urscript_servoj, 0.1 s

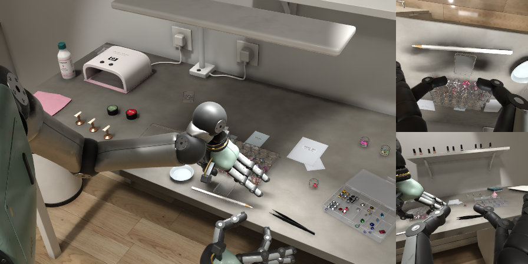R joints 23 23 -83 99 47 -1 119, 528 98 95, 81 56 18, 58 -81 -6, 42, tips 0 -30 145, 23 102 129, 0 29 146, -23 99 132. L joints 18 28 -25 109 51 -115 -69, 538 322 34, 21 17 -96, -73 68 -4, 48, tips 0 34 129, 23 -103 129, 0 -32 131, -23 -103 129. Torso joints 654. Camera 283 -529 860, 17 78 -60, 97 -24 -4
servoj([0.4068, 0.3961, -1.4486, 1.7198, 0.8271, -0.0247, 2.0748]) # right
rq_move(170) # right
set_thumb([0.000, -0.030, 0.145]) # right
set_index([0.023, 0.102, 0.129]) # right
set_middle([0.000, 0.029, 0.146]) # right
set_ring([-0.023, 0.099, 0.132]) # right
servoj([0.3175, 0.4952, -0.4319, 1.9029, 0.8954, -2.0090, -1.2022]) # left
rq_move(158) # left
set_thumb([0.000, 0.034, 0.129]) # left
set_index([0.023, -0.103, 0.129]) # left
set_middle([0.000, -0.032, 0.131]) # left
set_ring([-0.023, -0.103, 0.129]) # left
set_torso([0.654])

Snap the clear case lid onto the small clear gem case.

set_thumb([0.000, -0.031, 0.145]) # right
set_index([0.023, 0.102, 0.130]) # right
set_middle([0.000, 0.030, 0.146]) # right
set_ring([-0.023, 0.103, 0.128]) # right
servoj([0.3083, 0.4797, -0.4128, 1.8928, 0.8966, -2.0044, -1.2335]) # left
set_thumb([0.000, 0.033, 0.129]) # left
set_middle([0.000, -0.031, 0.131]) # left
